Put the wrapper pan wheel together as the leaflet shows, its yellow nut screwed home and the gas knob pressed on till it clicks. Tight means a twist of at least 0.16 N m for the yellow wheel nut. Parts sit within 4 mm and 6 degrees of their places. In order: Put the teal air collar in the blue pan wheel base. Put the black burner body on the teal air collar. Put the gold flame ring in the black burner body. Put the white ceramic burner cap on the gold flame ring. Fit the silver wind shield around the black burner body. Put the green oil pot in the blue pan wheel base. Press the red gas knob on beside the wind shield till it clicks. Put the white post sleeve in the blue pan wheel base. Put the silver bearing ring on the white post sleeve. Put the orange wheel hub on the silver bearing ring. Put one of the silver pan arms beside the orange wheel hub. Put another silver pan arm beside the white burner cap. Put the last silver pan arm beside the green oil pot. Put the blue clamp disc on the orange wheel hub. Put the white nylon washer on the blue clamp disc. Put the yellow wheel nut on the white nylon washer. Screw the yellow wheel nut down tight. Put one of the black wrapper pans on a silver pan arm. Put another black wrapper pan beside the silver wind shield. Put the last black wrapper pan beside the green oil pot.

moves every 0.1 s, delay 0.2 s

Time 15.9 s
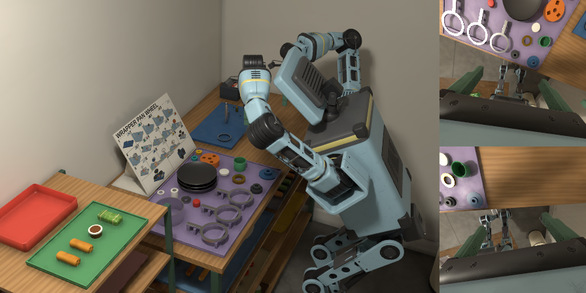C533 R571775770499600500528500596110e639724808 L527755693500600501528500596110e536728622

hold
R500497500e502496498 L500497500e493506503
R501489500e504486495 L501489500e484512508
R501480500500500501500e506476493 L501480500500500501500e484508511
R500475499e506472492 L501474499e494492507
R501474500e504473492 L501473500e502481504
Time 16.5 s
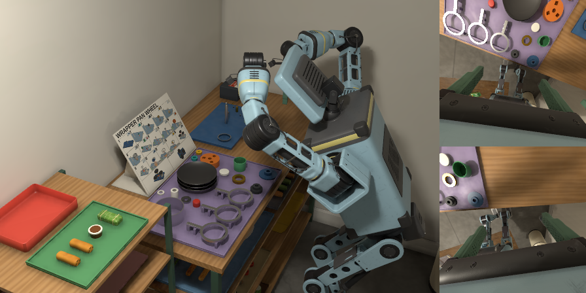C533 R572772770499600500528500596110e640721807 L527752693500600501528500596110e533731624

R501476500e503474494 L500476500500500500500e504479501
R499481500e501475496 L499481500e503481499
R498489500e499477497 L498490500500500499500e501484498
R498497501500500499500 L498499501
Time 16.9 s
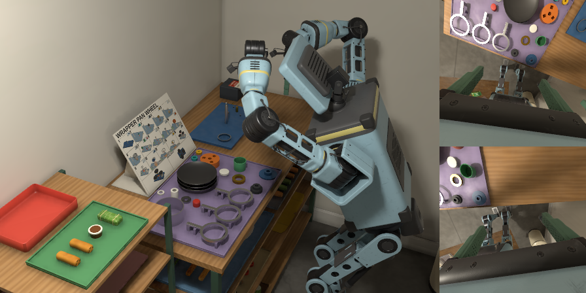C533 R572761769498600500528501596110e642709803 L528741693499600501528500596110e532724626

hold
hold
hold
hold
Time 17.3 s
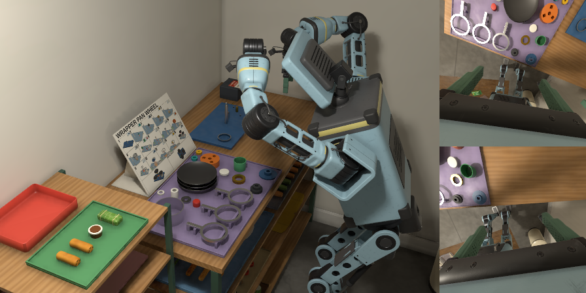C533 R571760770500600500528500596110e641703803 L527740693500600500528500596110e532721625

L500499500
R500500501500501501500
R499499504499502502500
R499498508498503502500
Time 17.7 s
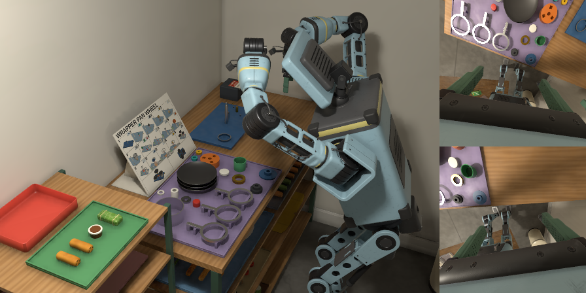C533 R571759770499600500528500596110e642703803 L527739693500600501528499596110e532721625

R498496512498505504500
R498496516497507505500
R498496520496509506500e516511508
R498496523496510507500e519512509
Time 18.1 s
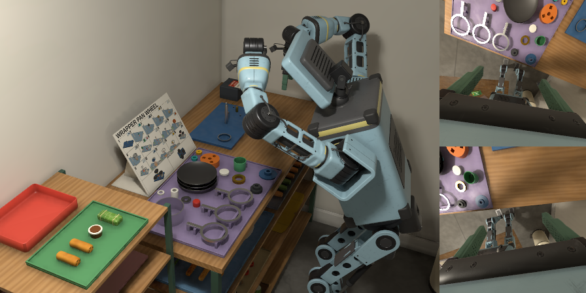C533 R571758774494600497534505594110e644706805 L527739693500600501528499596110e532721625

R498497526495511508500e519517511
R498498529494511509500e520521513
R498500531493512509500e520526515
R497502532492513509500e519529515
